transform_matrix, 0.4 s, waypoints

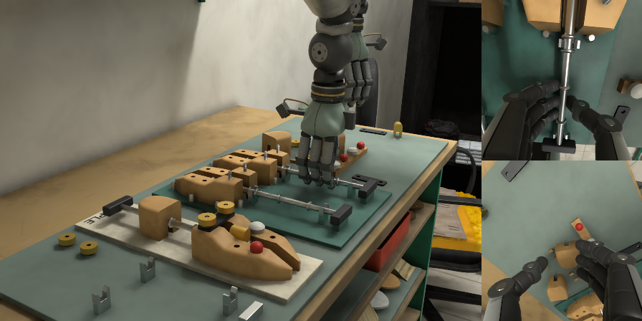R 504 -347 1036, 0 1 -100, -84 54 0, 39, tips 0 -29 145, 23 28 147, 0 28 147, -23 28 147. L 431 -85 946, 1 0 -100, 0 -100 0, 4, tips 0 13 145, 23 -12 147, 0 -9 146, -23 -8 147. Base. Camera 52 790 1320, 51 -79 -34, -84 -54 1
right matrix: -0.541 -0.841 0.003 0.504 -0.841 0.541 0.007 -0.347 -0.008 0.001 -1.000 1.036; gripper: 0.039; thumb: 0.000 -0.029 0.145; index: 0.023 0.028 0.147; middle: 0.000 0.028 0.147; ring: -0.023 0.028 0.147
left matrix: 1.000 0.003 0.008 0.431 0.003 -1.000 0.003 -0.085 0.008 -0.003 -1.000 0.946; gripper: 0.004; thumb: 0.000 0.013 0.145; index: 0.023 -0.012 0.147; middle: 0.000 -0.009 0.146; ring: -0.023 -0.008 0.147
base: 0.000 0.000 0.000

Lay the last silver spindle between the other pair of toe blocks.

right matrix: -0.533 -0.846 0.002 0.506 -0.846 0.533 0.008 -0.340 -0.008 0.003 -1.000 1.037; gripper: 0.066; thumb: 0.000 -0.043 0.145; index: 0.023 0.042 0.147; middle: 0.000 0.042 0.147; ring: -0.023 0.042 0.147
left matrix: 0.999 0.046 0.007 0.431 0.046 -0.999 0.004 -0.084 0.007 -0.004 -1.000 0.962; gripper: 0.007; thumb: 0.000 0.014 0.145; index: 0.023 -0.014 0.146; middle: 0.000 -0.011 0.146; ring: -0.023 -0.010 0.147
